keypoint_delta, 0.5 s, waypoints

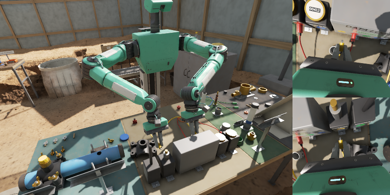R 28 558 490, 13 93 -34, -94 0 -34, 13. L 222 558 561, 12 94 -33, -94 0 -34, 14. Base. Camera 642, -3 51 86, 100 6 0

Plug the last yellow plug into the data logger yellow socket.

R501527494488499495513499504 L503525495511500503486501494 B500500500
